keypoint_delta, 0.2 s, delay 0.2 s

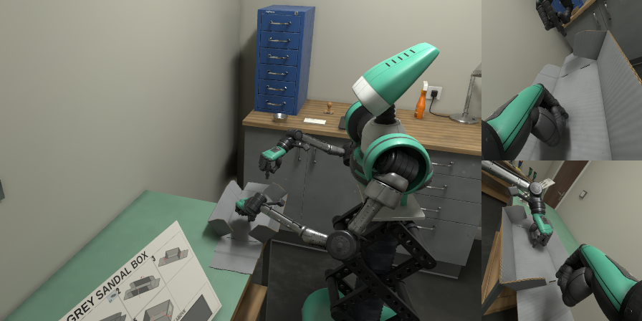R 132 804 1546, -26 95 -20, -74 -33 -59, 0, tips 21 44 81, 17 48 124, 6 43 74, -10 40 66, -22 39 60. L 50 911 1374, -6 97 23, 22 24 -95, 0, tips 21 -43 81, 18 -44 123, 7 -43 75, -10 -41 66, -22 -39 60. Base. Camera 926, 1 43 90, 100 -2 0

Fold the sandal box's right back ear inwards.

R396496534521506520518511522t500500500i500500500m500500500r500500500l500500500 L499512499503500497503501497t501499500i499496501m500500500r500500501l500500500 B500500500
